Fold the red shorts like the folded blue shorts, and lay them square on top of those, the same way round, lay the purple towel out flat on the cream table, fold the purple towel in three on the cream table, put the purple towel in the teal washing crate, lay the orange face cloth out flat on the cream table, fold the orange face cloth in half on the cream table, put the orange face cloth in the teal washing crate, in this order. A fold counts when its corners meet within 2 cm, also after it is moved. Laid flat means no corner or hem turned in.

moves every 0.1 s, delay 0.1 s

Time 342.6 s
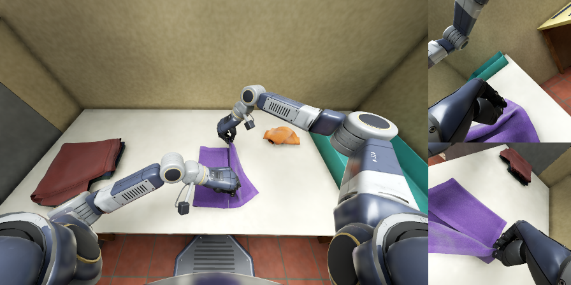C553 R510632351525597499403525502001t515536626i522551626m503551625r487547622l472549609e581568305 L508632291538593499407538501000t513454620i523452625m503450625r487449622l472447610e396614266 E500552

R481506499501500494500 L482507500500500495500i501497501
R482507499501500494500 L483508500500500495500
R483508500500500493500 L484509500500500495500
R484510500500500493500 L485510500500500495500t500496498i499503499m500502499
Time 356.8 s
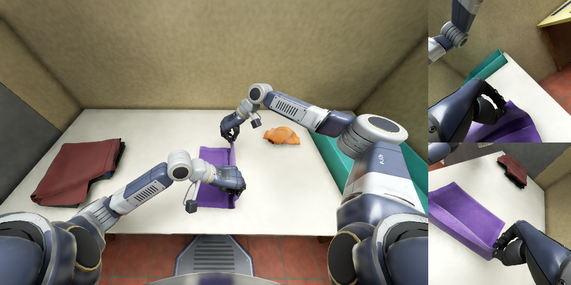C553 R515628351516599499401516502000t516537625i522552626m506552625r487547622l472549609e588569301 L514630292530595499405530501000t515463624i522448626m509447627r487453622l472451609e408621270 E500552

R491495499500500497500 L492494499500500497500
R490497499500500497500 L490495499500501496500
R487500499500500496500 L488498499500501496500
R484503499500500495500e480493511 L485502499500500496500
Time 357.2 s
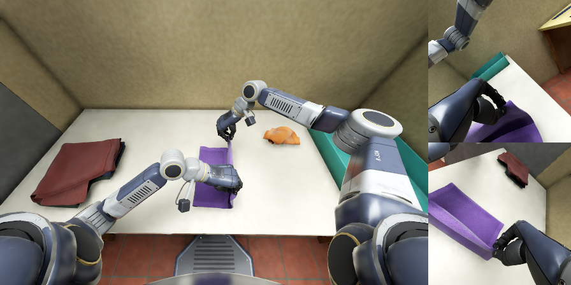C553 R511627351521598499402521502000t516537625i522552626m506552625r487547622l472549609e583566304 L510627292535594499406535502000t515463624i522447626m509447627r487453622l472451609e405622264 E500552

R483505500500500495500e480492510 L483505499500500496500
R483507499501500495500 L483506499500500496500
R485508499501500495500 L484507499500500496500
R487508500500500495500 L486508499500500496500
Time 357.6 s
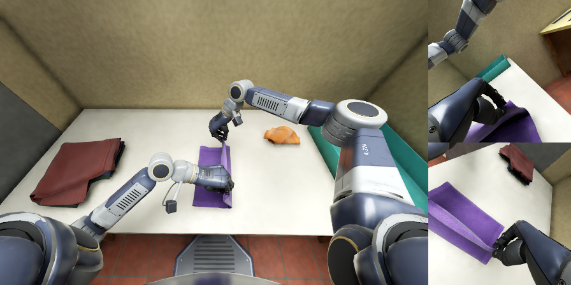C553 R504629351529596499404529502000t515536625i522552626m506552625r487547622l472549609e575563308 L504629292542591499409542501000t515462624i522447626m509447627r487453622l472451609e401622253 E500552

R488509500500500495500 L487509499500500497500
R489509499500499495500 L489510499500501497500
R490510499501500495500 L490511499500501496500
R490512500501500495500 L490512500500500496500
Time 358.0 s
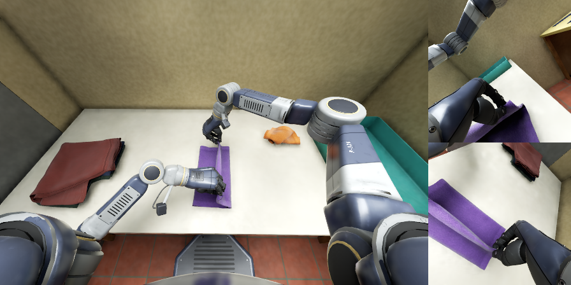C553 R499633351536593499407536501000t515536625i522552626m506552625r487547622l472549609e567564311 L498633292547588499412547502000t515462624i522447626m509447627r487453622l472451609e399622244 E500552

R490513500500500495500 L491513500500500496500
R491514500500500495500 L491514499500500496500
R493513499501500496500 L493513499500500496500
R495511499501500496500 L495512499500500497500
